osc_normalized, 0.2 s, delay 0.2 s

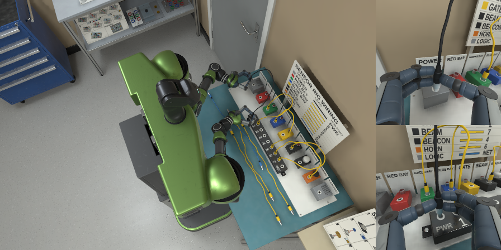R 478 161 939, 96 -25 -9, -25 -97 3, 7, tips 0 -11 125, 12 13 130, -12 13 130. L 560 360 972, 93 -33 -14, -34 -94 -3, 7, tips 0 10 124, 12 -14 130, -12 -14 130. Base. Camera 8 -379 2434, 6 40 -92, 92 -39 -11

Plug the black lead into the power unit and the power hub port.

[0.012, -0.007, -0.007, 0.000, 0.000, 0.000, 1.00, 0.000, 0.000, 0.000, 0.000, 0.000, 0.000, 0.000, 0.000, 0.000, 0.025, -0.007, -0.026, 0.000, 0.000, 0.000, 1.00, 0.000, -0.002, -0.007, 0.000, 0.006, -0.002, 0.000, 0.000, 0.008, 0.000, 0.000, 0.000]
